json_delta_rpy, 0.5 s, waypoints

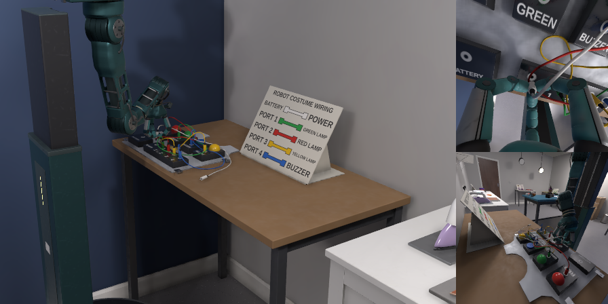R 362 244 61, 0 -1 -100, -15 -99 1, 6, tips 0 -14 137, 12 7 137, -6 3 132. Base. Camera -655 -1921 825, 50 80 -33, 85 -53 0

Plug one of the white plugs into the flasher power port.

{"arm": {"position": {"x": 0.5, "y": 0.9, "z": 8.2}, "rotation": {"roll": 0.0, "pitch": 0.0, "yaw": -0.1}, "grip": 0.00, "thumb": {"thumb_x": 0.0, "thumb_y": 5.9, "thumb_z": -3.8}, "index": {"index_x": -8.8, "index_y": -4.9, "index_z": -6.6}, "middle": {"middle_x": 1.2, "middle_y": -0.1, "middle_z": -0.9}}, "base": {"forward": -0.1, "left": 0.0, "turn_left": 0.0}}
